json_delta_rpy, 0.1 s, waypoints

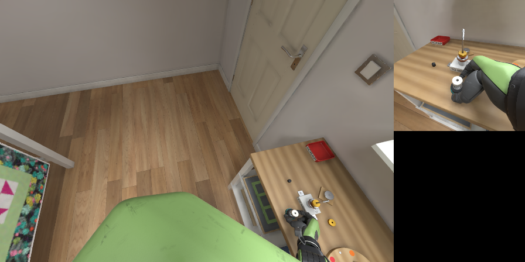R 352 -297 24, 38 39 -84, 72 -69 0, 27, tips 14 18 124, 15 77 126, 6 43 71, -10 41 62. Base. Camera 108 34 789, 44 26 -86, 51 -86 0

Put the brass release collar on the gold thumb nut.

{"arm": {"position": {"x": -2.5, "y": -2.2, "z": 7.8}, "rotation": {"roll": 0.1, "pitch": 0.0, "yaw": 0.1}, "thumb": {"thumb_x": 0.1, "thumb_y": -0.6, "thumb_z": 0.1}, "index": {"index_x": 0.0, "index_y": -0.7, "index_z": 0.0}, "middle": {"middle_x": 0.0, "middle_y": 0.6, "middle_z": 1.7}, "ring": {"ring_x": 0.0, "ring_y": -0.5, "ring_z": 3.5}}, "base": {"forward": -0.3, "left": 0.0, "turn_left": 0.0}}
